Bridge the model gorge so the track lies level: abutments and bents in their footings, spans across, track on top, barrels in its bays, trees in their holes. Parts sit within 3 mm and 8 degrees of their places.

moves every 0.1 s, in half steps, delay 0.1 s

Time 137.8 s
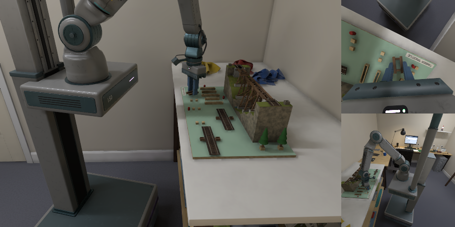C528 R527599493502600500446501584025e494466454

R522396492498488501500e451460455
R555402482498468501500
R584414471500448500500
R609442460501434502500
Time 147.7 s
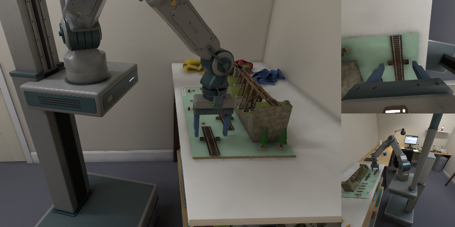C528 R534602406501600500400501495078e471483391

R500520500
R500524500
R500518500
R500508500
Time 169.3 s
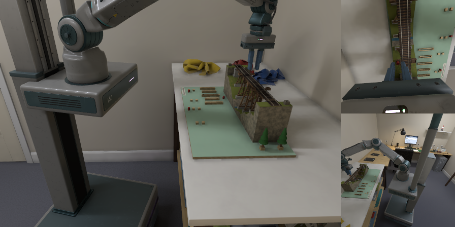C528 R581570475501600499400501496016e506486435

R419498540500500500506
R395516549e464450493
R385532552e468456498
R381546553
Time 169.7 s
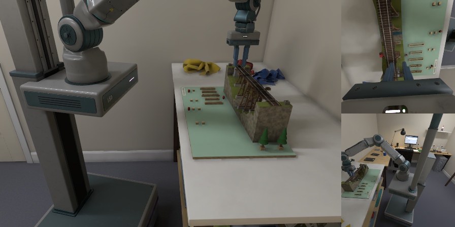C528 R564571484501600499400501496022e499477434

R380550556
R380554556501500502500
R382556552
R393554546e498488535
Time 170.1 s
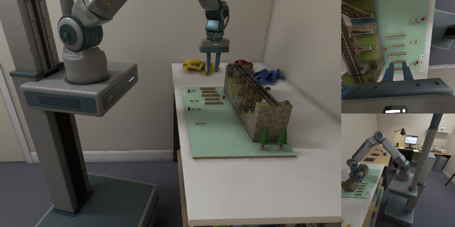C528 R540582495501600500400501496022e495470441

R409552540
R442554527501500502500
R470554514
R490552503
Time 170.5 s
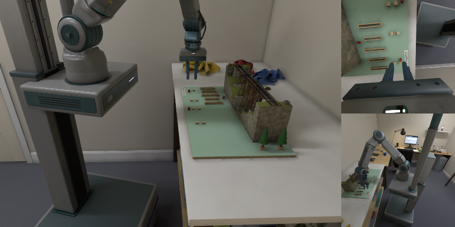C528 R524593502501600500400501496022e498471448

R497546500
R500532500
R500516500
R500506500
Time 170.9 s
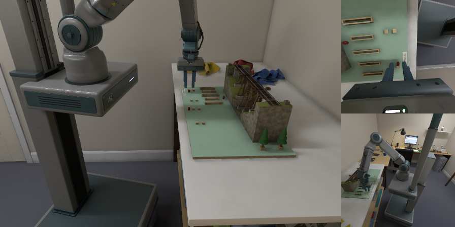C528 R523601502501600500400501496022e501475450

hold
hold
hold
R500504500
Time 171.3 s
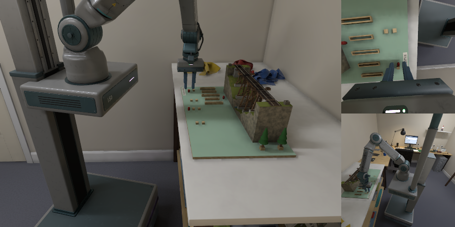C528 R523602502501600500400501496022e501475451

R500512500
R500520500
R500522500
R500514500
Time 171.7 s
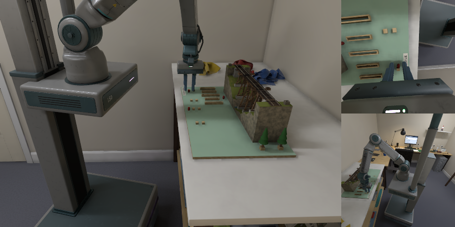C528 R523605502501600500400501496022e503477452

R500506500
hold
hold
R500500500500500500485
hold
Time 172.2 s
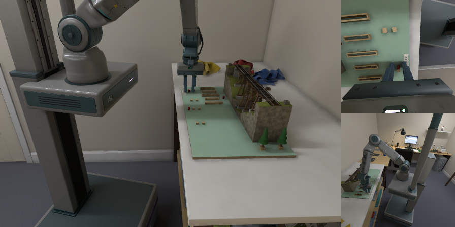C528 R523606503501600500400501496021e503478452

hold
R500500500500500500497
hold
hold
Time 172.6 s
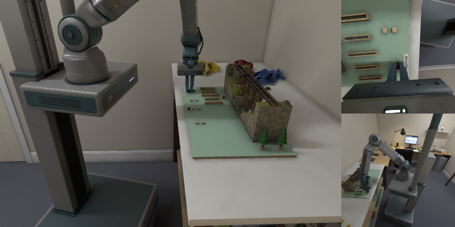C528 R523606503501600500400501496007e503478452

R500494500
R500486500
R499470498
R499454498
R507442497e476472470
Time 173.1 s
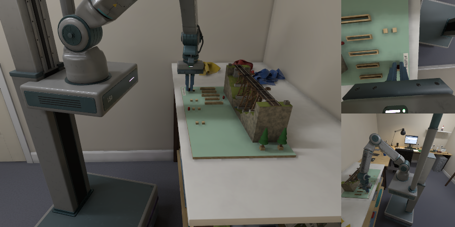C528 R523602503501600500400501496007e500474450

R521440488
R551440471
R576440454
R597440439
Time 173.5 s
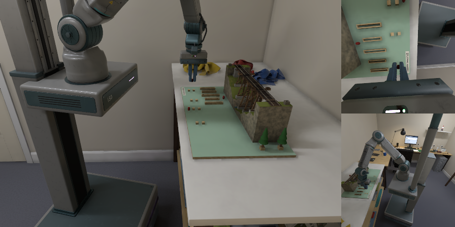C528 R530589499501600500400501496007e496471442

R607440432
R611440431e502520455
R610442432e508526462
R605448433499500498500e514528473
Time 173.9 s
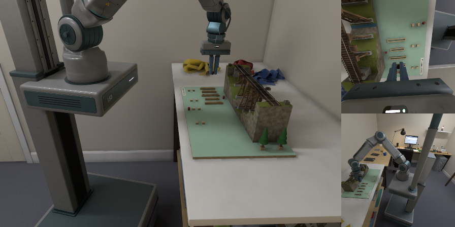C528 R552577485500600500400500496007e496474432

R595460439e517530483
R568482457
R540502476
R517506492
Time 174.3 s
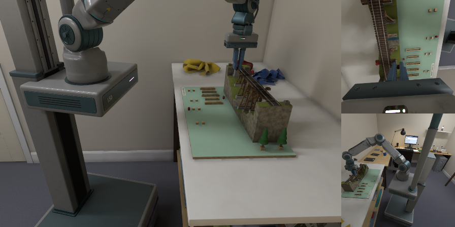C528 R569570474501600500400501496007e500480429

hold
hold
hold
hold
R500502500
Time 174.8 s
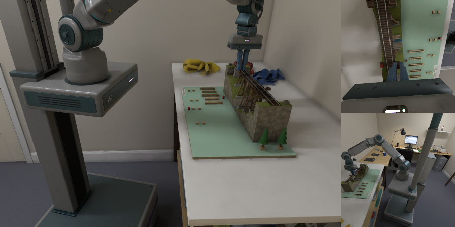C528 R570571473501600500400501496007e500480430

R502504499
R502510499
R502514499
R499514498
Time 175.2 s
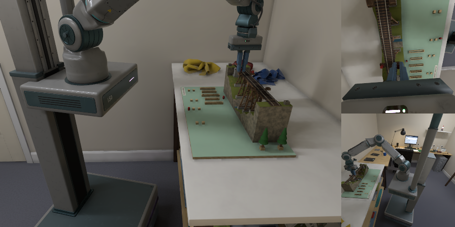C528 R570573473501600500400501496007e500481430

R499510498
hold
hold
hold
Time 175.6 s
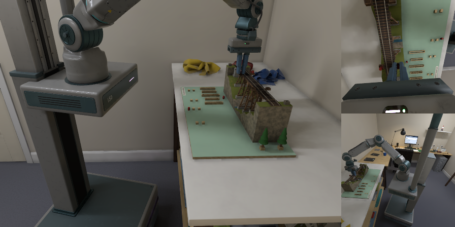C528 R570574473501600500400501496007e501481429

R500500500500500500509
hold
hold
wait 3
R500486500
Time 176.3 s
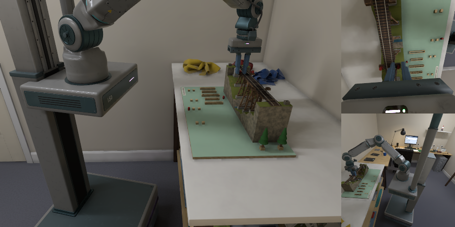C528 R570574473501600500400501496016e501481429

R497476500
R490472498500506500500
R477478493500514500500
R447486486500532500500
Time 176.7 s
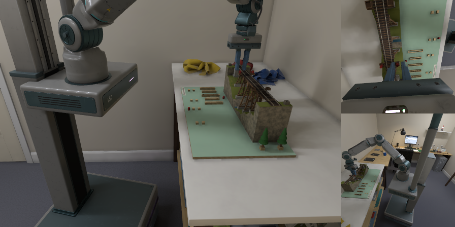C528 R568569472501600500400501500016e498478429

R416494475500550500506
R391498467500566500500e423426488
R380500463500572500500
R375512463501574502500
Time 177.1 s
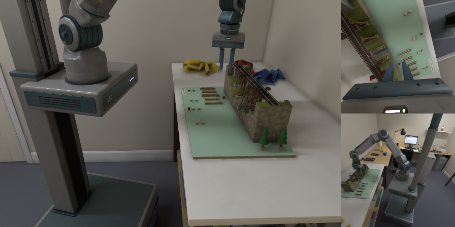C528 R548569466502600499409502541022e483463428

R375528463501574502500
R384556465501568502500
R404578470501558502500
R435592480500540503500
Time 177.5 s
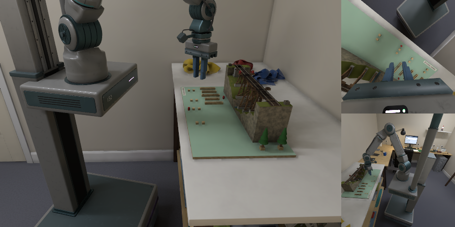C528 R524579459502600500438501579022e473454432

R466594489498522501500
R487590497
R497580500e562544509
R500556500e545534505
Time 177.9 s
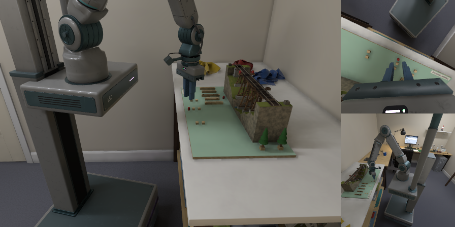C528 R520598458501600499446501584022e485462435

R500530500e524518504
R500510500e509504505
Re503500503
hold
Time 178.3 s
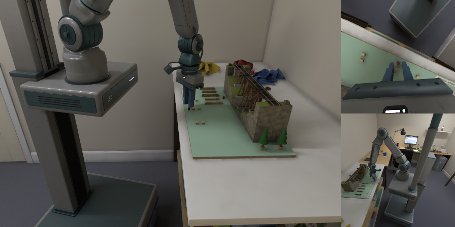C528 R520602458501600499446501584022e488464436

hold
R500504500
R500512500
R501520502
R501522502
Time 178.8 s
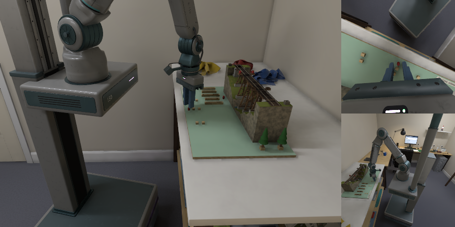C528 R520603458501600499446501584022e490466436

R500516500502500499500
hold
hold
hold
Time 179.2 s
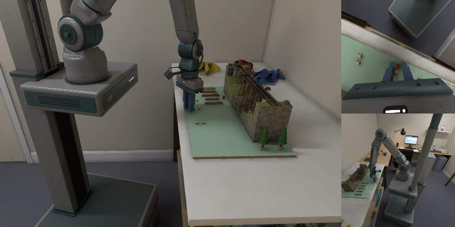C528 R520606458501600500446501584022e491467437

R501500502500500500485
hold
R500500500
hold
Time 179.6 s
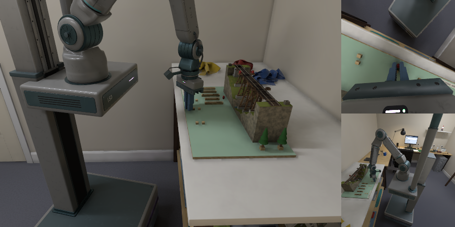C528 R520606458501600500446501584008e491467437

hold
R500500500500500500497
R500500500500500500506
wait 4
R500494500
R500486500
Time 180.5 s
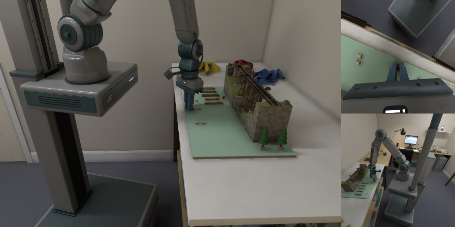C528 R520606458501600500446501584007e491467437

R500470500
R502454499
R509444495
R521442491
